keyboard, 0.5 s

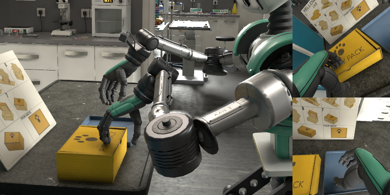R -102 348 1336, -6 88 -46, -84 20 49, 42, tips 15 18 124, 21 75 125, 4 76 126, -13 76 122, -28 77 109. L -61 399 1110, -3 100 0, 99 3 -11, 56, tips 15 -12 124, 21 -83 125, 4 -82 125, -13 -83 122, -28 -85 110. Base. Camera 484, 0 25 97, 100 -2 0

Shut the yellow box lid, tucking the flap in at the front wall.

R> z30 thumb 0 -17 0 index 0 18 0 middle 0 16 0 ring 0 16 0 little 0 16 -2 L> d3 r40 s13 z25 thumb 0 13 0 index 0 -13 0 middle -1 -14 0 ring 0 -13 0 little 1 -9 -2
